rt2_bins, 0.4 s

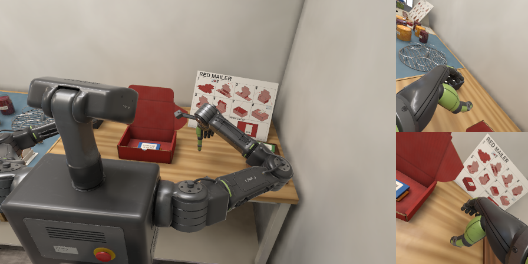R 506 -235 940, 0 1 -100, 100 -8 0, 75, tips 15 2 124, 21 92 125, 4 92 125, -12 92 121, -27 90 109. L 667 240 981, 85 -32 -43, -36 -93 -1, 60, tips 15 -9 125, 21 -84 125, 4 -85 125, -12 -85 122, -27 -87 109. Base. Camera -355 -233 1587, 82 1 -57, 7 -100 7

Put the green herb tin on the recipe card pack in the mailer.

0 159 58 126 128 127 120 54 128 128 128 128 128 128 128 128 128 128 128 128 128 128 128 128 128 128 128 128 128 96 128 128 128 128 128 128 128 128 128 128 128 128 128 128 128 128 128 128
